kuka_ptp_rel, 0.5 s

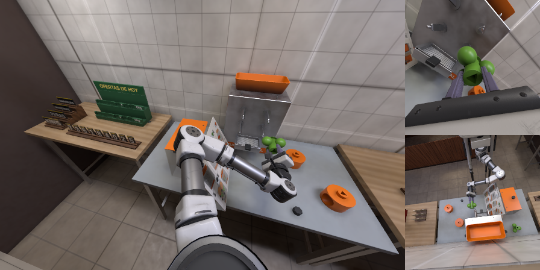R joints -29 92 113 129 4 -96 17, 762 -198 248, 99 -4 -11, 6 -60 80, 39. Torso joints 677. Base. Camera 252 21 717, 74 19 -65, 24 -97 0

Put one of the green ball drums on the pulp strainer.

PTP_REL {A1 6.87, A2 -3.26, A3 2.99, A4 -6.43, A5 6.11, A6 -3.36, A7 -0.76}
GRIP(28.3)
